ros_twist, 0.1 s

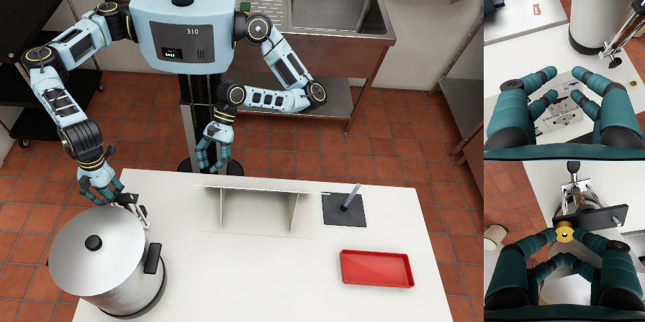R 613 -159 1199, 20 -4 -98, 20 98 0, 16, tips 19 -16 129, 19 17 130, -19 4 126, -19 -4 126. L 485 118 1200, 67 -24 -71, -34 -94 0, 17, tips 19 17 131, 19 -17 131, -19 -17 131, -19 17 131. Base. Camera 1004 223 1984, -57 -1 -82, -6 100 3

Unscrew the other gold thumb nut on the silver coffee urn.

right_twist: {linear: {x: -0.013, y: 0.028, z: 0.000}, angular: {x: 0.00, y: 0.01, z: 2.23}}
right_gripper: {position: 0.002}
right_thumb: {thumb_x: 0.000, thumb_y: 0.000, thumb_z: 0.000}
right_index: {index_x: 0.000, index_y: 0.000, index_z: 0.000}
right_middle: {middle_x: 0.000, middle_y: 0.000, middle_z: 0.000}
right_ring: {ring_x: 0.000, ring_y: 0.000, ring_z: 0.000}
left_twist: {linear: {x: 0.001, y: -0.003, z: 0.000}, angular: {x: 0.00, y: 0.00, z: 0.00}}
left_gripper: {position: 0.018}
left_thumb: {thumb_x: 0.000, thumb_y: 0.000, thumb_z: 0.000}
left_index: {index_x: 0.000, index_y: 0.000, index_z: 0.000}
left_middle: {middle_x: 0.000, middle_y: 0.000, middle_z: 0.000}
left_ring: {ring_x: 0.000, ring_y: 0.000, ring_z: 0.000}
cmd_vel: {linear: {x: 0.000, y: 0.000}, angular: {z: 0.00}}
